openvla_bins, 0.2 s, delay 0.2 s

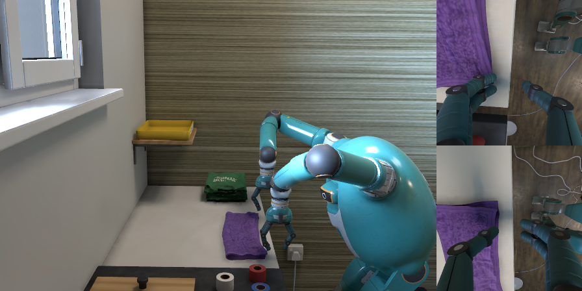R 201 267 1834, -3 98 21, 100 2 1, 35, tips 0 -26 145, 12 26 147, -12 26 146. L 206 352 1505, -5 98 22, 100 4 1, 43, tips 0 30 146, 12 -29 147, -12 -29 147. Base. Camera 702, 1 -98 -21

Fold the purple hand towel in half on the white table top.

120 131 112 128 128 128 50 128 130 127 128 127 128 128 127 128 127 124 126 128 128 127 86 128 128 128 128 128 128 128 128 128 128 128 128
